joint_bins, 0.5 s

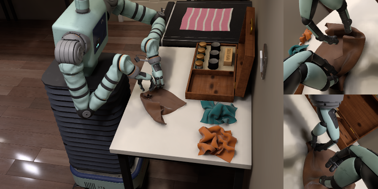R joints 6 5 -25 144 45 -129 56, 332 -104 58, 0 1 -100, 95 32 0, 21, tips 13 23 105, 18 56 105, 4 56 105. L joints 59 35 -70 119 58 -77 63, 372 -30 22, 0 0 -100, -58 82 0, 0, tips 14 -36 103, 18 -47 105, 3 -45 104. Torso joints 241. Base. Camera 714 -1375 1087, -24 74 -62, 97 23 -10

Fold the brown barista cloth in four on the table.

171 135 171 96 180 121 116 65 128 128 128 128 128 128 128 128 128 128 128 128 129 128 127 129 0 128 128 128 128 128 128 128 128 128 128 128 128 128
